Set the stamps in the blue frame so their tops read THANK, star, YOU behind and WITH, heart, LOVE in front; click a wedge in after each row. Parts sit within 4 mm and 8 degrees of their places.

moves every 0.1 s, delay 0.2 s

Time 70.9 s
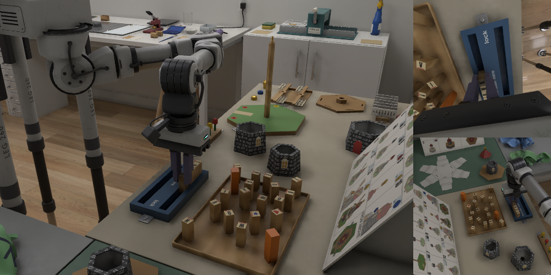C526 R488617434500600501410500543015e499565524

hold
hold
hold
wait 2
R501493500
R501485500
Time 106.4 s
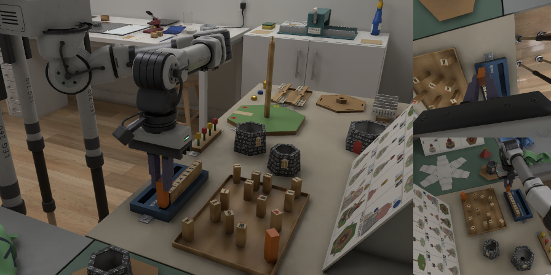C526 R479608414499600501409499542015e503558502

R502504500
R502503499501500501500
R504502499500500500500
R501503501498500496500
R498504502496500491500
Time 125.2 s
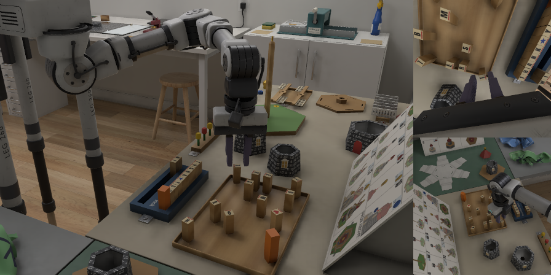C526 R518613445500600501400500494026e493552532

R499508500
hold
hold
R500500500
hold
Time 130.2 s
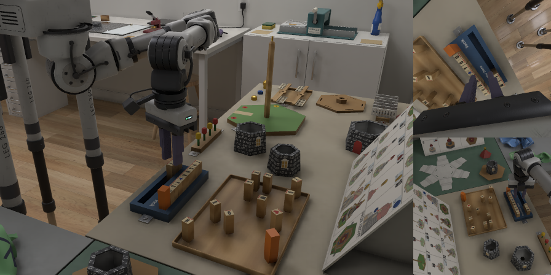C526 R482606435500600501435499576026e496552525

R511501453500549500500
R510503453499548500500
R510505456499545499500
R509508461500541499500
R506512472500530500500
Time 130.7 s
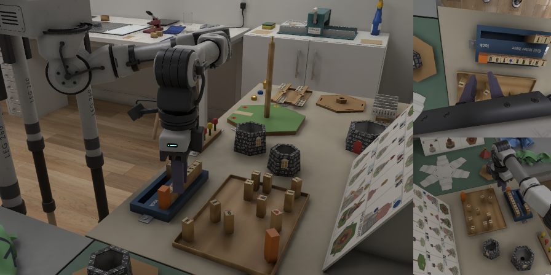C526 R489607407500600501528499596026e504558494

R504513483499518500500
R502508492499508499500
R501503498
hold
R500500501500500500500
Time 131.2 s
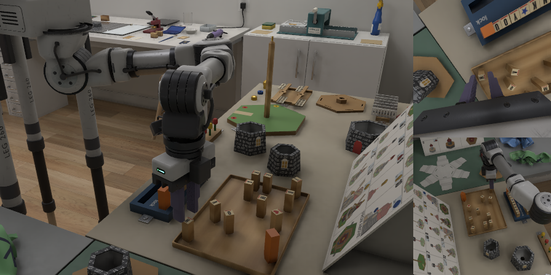C526 R491611396500600501563499577026e504561486

hold
R500501500
R500502499
R500505498
R500509499
R500511500
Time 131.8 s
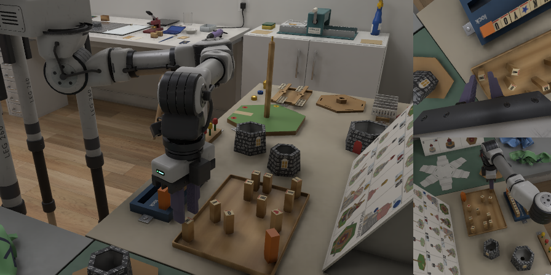C526 R491612396501600501563499577026e504561486

R500510500
R500508499500501500474
R500505500
hold
hold
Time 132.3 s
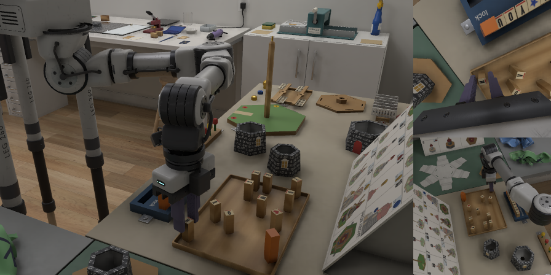C526 R491617396501600501564499577026e504564486

hold
hold
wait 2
R499493504500494500500
R497484510500488500500
R495474520499478500500
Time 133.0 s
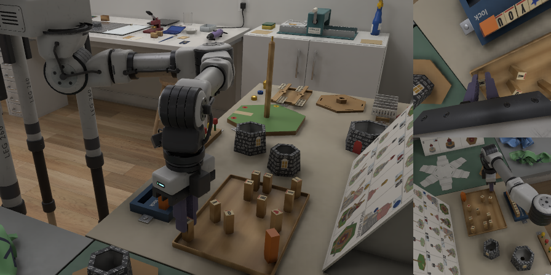C526 R491617396501600501564499577015e504564486

R492468529500468500500
R490468536500461500500
R489473538500457501500e496484536
R489482539500455501500
R488490540501455501500
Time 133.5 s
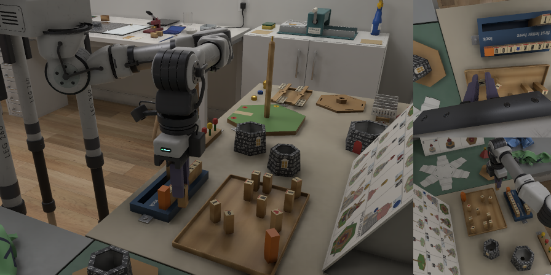C526 R488604408501600500522499598015e503556497

R488496540501455501500
R488501539500456500500
R489506538500457500500
R489511535500460501500
R491519527500468501500
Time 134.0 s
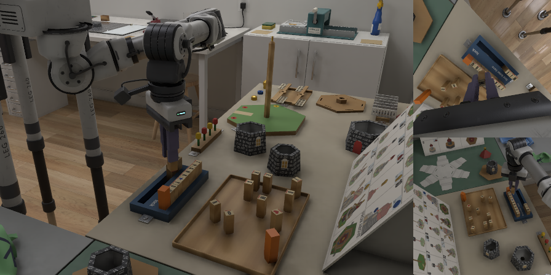C526 R481599429501600500443500582015e498548518

R494526519500478500500
R497525510500488500500
R499519503
R500510500
hold
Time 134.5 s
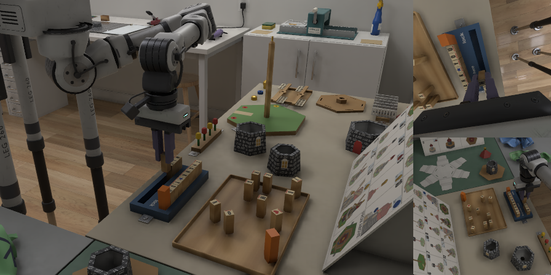C526 R477609442500600500410500543015e493548532

hold
R500501501
R501503502
R501506501
R500508500
R500509500
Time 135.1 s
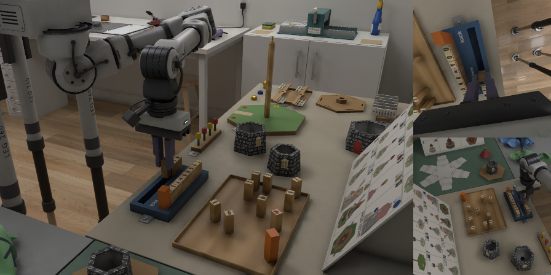C526 R477612442500600500410500543015e493550532

R500509500
R501507501
R501504502500499501511
hold
R500500501500500500500
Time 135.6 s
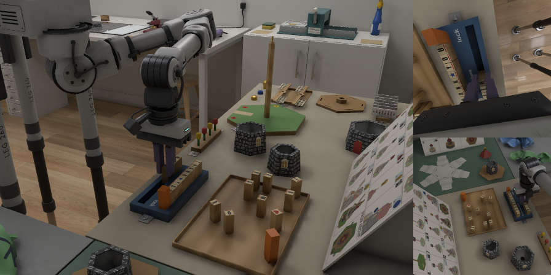C526 R478617443500600500410500543015e493552532

hold
hold
hold
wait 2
R500493500
R501486500
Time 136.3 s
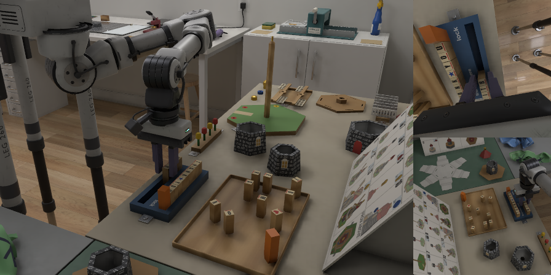C526 R478617443500600500409500542026e493552533

R502481499500502500500
R504482497500505500500
R512487491500514500500
R521492484500525500500
R532497476500536500500
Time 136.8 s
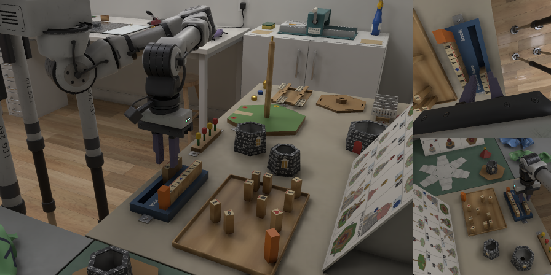C526 R479609442500600500412500548026e493549532

R540499470500545499500
R544500468500550499500
R545500467500552499500
R545501466500552499500
R545501466500552499500
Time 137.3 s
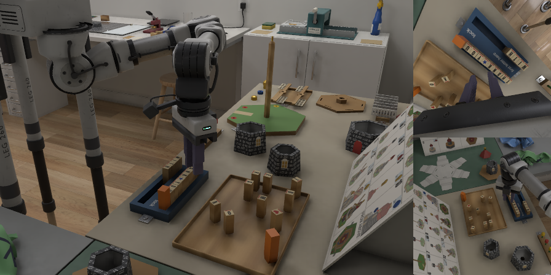C526 R496608430500600500461499592026e499555521

R545500466500552499500
R545500467500551499500
R542502469500548499500
R537504473500542499500
R527507480499531499500
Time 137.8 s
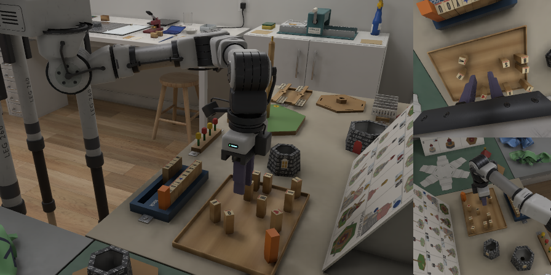C526 R521608412500600501553499585026e504560501

R517509487499519499500
R509507494500509499500
R503502498500503499500
hold
hold
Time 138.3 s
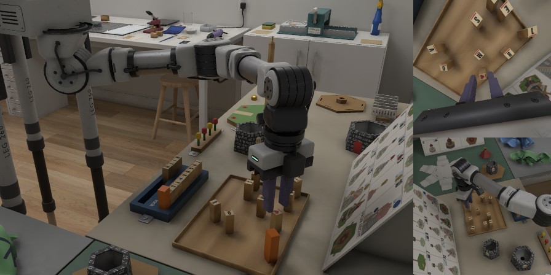C526 R533611403500600501587499549026e504562489

R500506501
R500512501
R500514501
R500512500500500500474
R500508500
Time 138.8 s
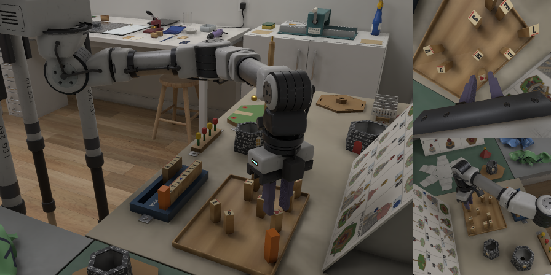C526 R533613403501600501588499548026e504563489

hold
hold
hold
hold
hold
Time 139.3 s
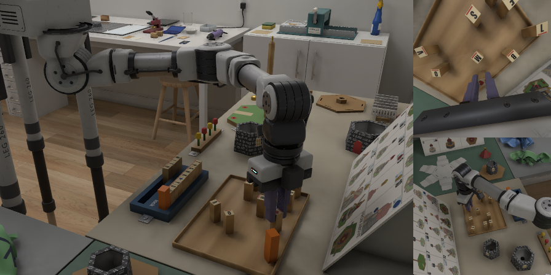C526 R533617403501600501588499548015e504565490

hold
R497493502500496500500
R491484506500490500500
R480475513500479500500
R469470519500467500500
R460472525500456500500e494468533
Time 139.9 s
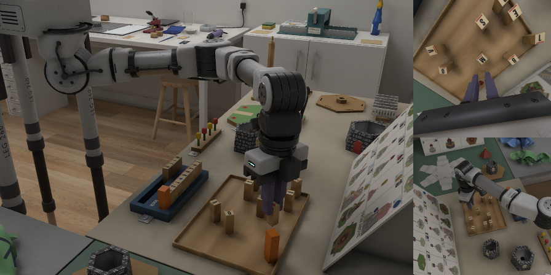C526 R530612405501600501582499558015e504563491

R454477529500449501500e491466537
R450485532500445502500
R449493532500444502500
R450498531500445501500e491490532
R451499530500447501500
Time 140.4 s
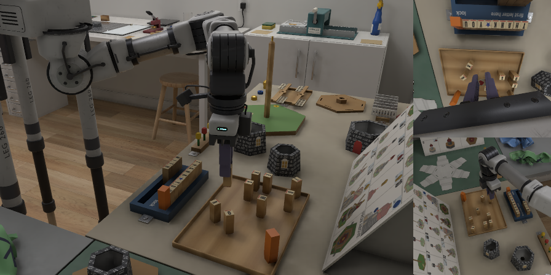C526 R507601419501600500507500600015e501549508

R453502530500448501500
R453506529500449501500
R460513525500457502500
R471522518500468502500e494499513
R483524510500480501500e501509506
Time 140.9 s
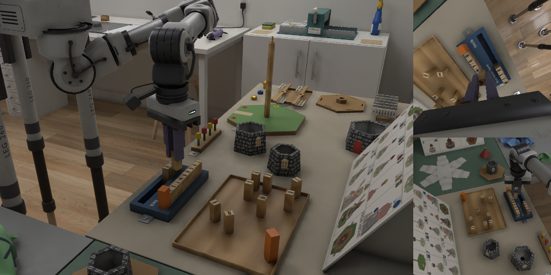C526 R480603436501600500419500558015e493540526

R492520504
R497512501
R500505500500500500500
hold
hold
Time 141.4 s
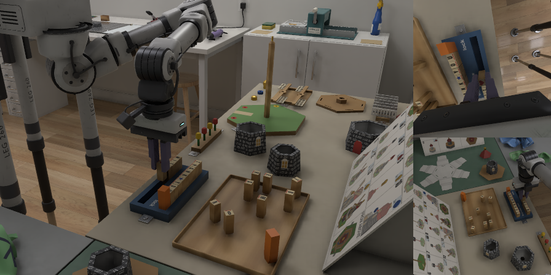C526 R475612438500600500410500543015e493543527

R501502501
R501504501
R501506501
R500507500
R500509500
R500509500
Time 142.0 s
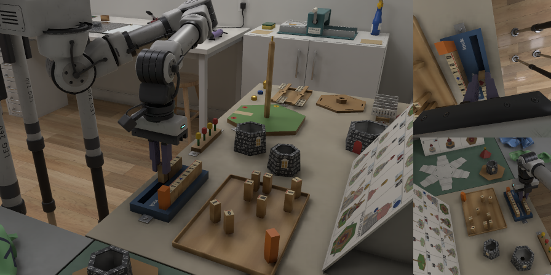C526 R476613439500600501410500543015e493544527

R501507501
R501504503500500500511
hold
hold
hold
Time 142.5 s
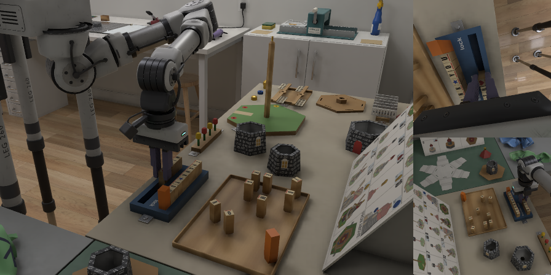C526 R476617439500600501410500543015e494545528

hold
hold
hold
hold
R500493500
R501486500
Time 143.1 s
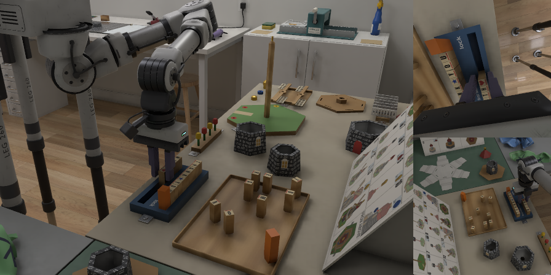C526 R476617440500600501410500543026e494545528

R502481500500498500500
R504481500500495500500
R514486498500486500500
R525493497500475500500
R536497495500463500500e501503500
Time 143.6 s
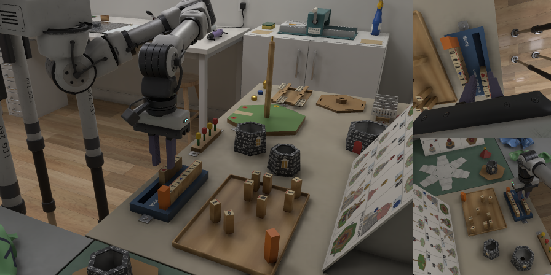C526 R478609439500600500407500537026e492542529

R545499494500454500500e504509498
R549501494500450500500e504505494
R550501494500448500500
R550500494500448500500
R551500493500448499500
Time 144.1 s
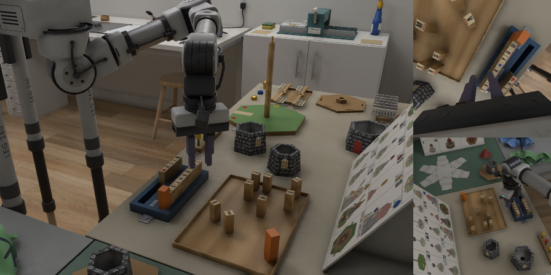C526 R500608437500600501408500461026e493543528

R551500493500448499500e508507485
R551500493500448499500e510512484
R551501494500448500500e508506481
R550501494500449500500e507500477
R546501494501452499500e506500476
